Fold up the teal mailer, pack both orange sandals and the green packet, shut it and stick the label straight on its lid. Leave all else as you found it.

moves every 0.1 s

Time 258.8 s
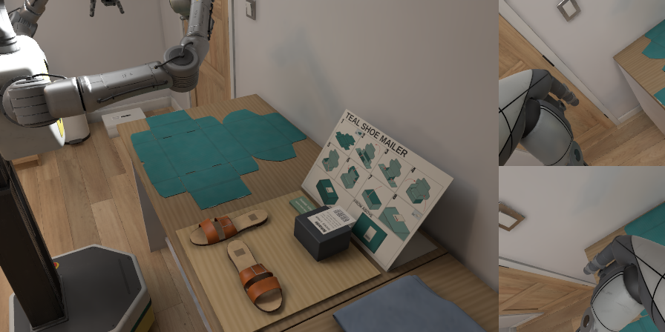C535 R447606651458534584579560514071t509490633i517608636m506547580r489543572e451606525 L352605688500600500411500455073t509510633i517388634m506453580r489457572e266615669

R452458500525488538500e505519489
R462448492525489539500e504519492
R476444486524491541500e503524491
R493441482523494544500e502525491
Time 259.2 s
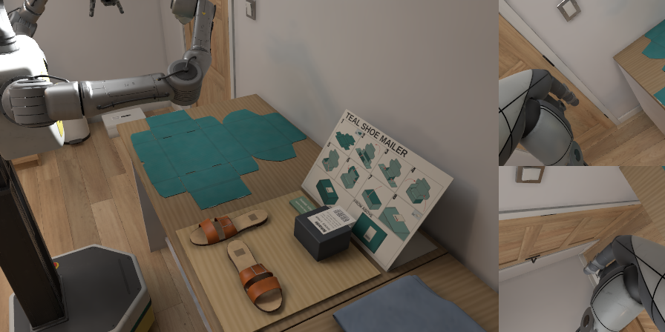C535 R430583650444474579531582548071t509490633i517608636m506547580r489543572e454613520 L351605688500600500411500455073t509510633i517388634m506453580r489457572e266615669

R510442478522496546500e501526493
R527448476520499548500e500528492
R543458475517501550500e499529492
R557472475514503551500e499527492
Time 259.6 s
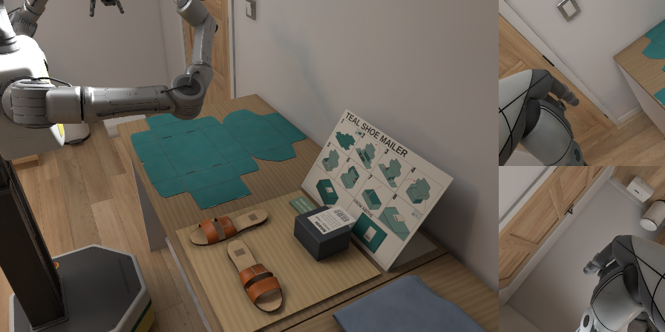C535 R443559640481425564475567570071t509490633i517608636m506547580r489543572e455623515 L352605688500600500411500455073t509510633i517388634m506453580r489457572e266615669

R568489477510505552500e498527491
R573508480506506553500e497527492
R572528484503507553500e496527492
R568547488498507553500e496526492
